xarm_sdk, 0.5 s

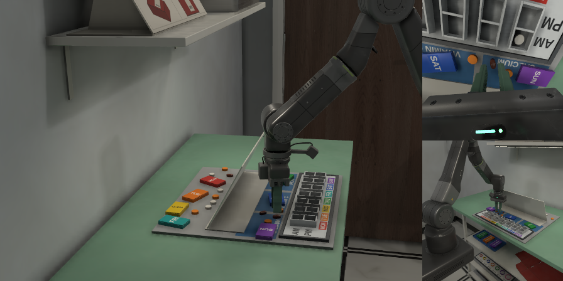R 542 62 43, 0 0 -100, -27 96 0, 19. Base. Camera 350 1448 645, 24 -93 -29, -97 -24 -3
arm.set_servo_cartesian([542.5, 62.4, 42.6, -179.8, 0.2, -164.5])
arm.set_gripper_position(146)
base.move(0.0, 0.0, 0.0)

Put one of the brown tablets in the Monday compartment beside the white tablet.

arm.set_servo_cartesian([541.6, 62.6, 29.5, -179.8, 0.1, -161.5])
